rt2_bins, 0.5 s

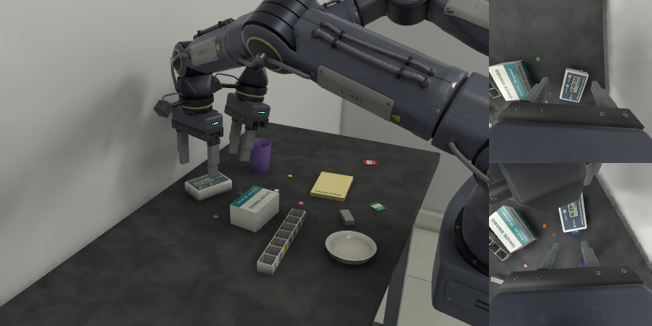R 640 37 80, 7 23 -97, 94 -34 -2, 42. L 666 140 81, 0 4 -100, 100 -10 0, 84. Camera 1 771 527, 58 -69 -44, -77 -64 -2

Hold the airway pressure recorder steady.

0 139 132 112 131 124 146 157 137 124 115 128 129 104 60
